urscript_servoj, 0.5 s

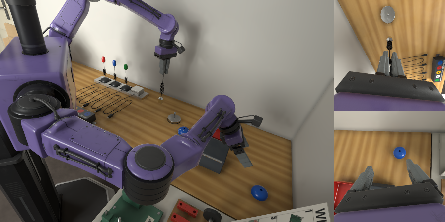R joints 87 51 90 88 24 90 49, 673 -351 140, 54 -35 -77, -55 -83 0, 84. L joints 150 6 23 88 4 -79 152, 531 139 245, 0 0 -100, -97 -26 0, 10. Torso joints 666. Base. Camera 194 -675 627, 35 74 -57, 93 -35 11
servoj([1.5230, 0.8925, 1.5792, 1.5274, 0.4105, 1.5754, 0.8519]) # right
rq_move(27) # right
servoj([2.6184, 0.1087, 0.4066, 1.5359, 0.0774, -1.3790, 2.6571]) # left
rq_move(227) # left
set_torso([0.666])
set_base([0.000, 0.000, 0.0000])

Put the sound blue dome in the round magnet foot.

servoj([1.3916, 0.8202, 1.5671, 1.2567, 0.3942, 1.4208, 0.9804]) # right
servoj([2.6203, 0.1090, 0.4065, 1.5379, 0.0777, -1.3791, 2.6572]) # left
rq_move(255) # left
set_base([0.000, 0.000, -0.0003])
